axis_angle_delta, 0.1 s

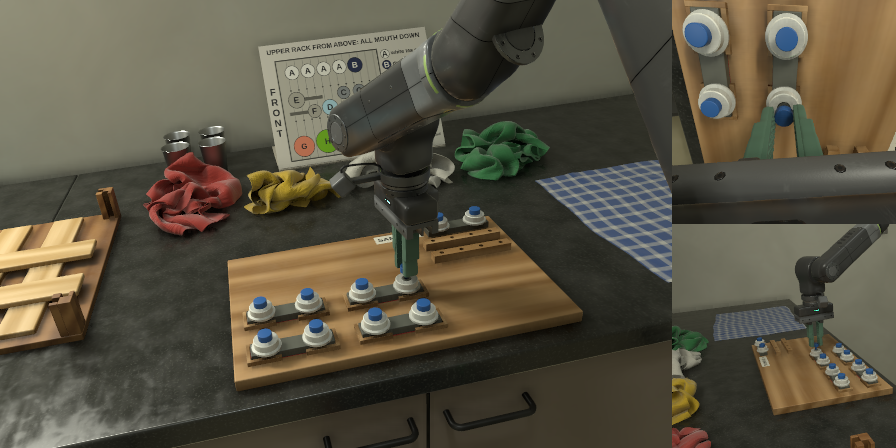R 589 270 930, 0 0 -100, 94 35 0, 17. Base. Camera -99 319 1375, 88 6 -48, 3 -100 -8

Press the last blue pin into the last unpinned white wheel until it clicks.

position: 0.0 0.0 -0.6; gripper: 0.0
base: 0.0 0.0 0.0
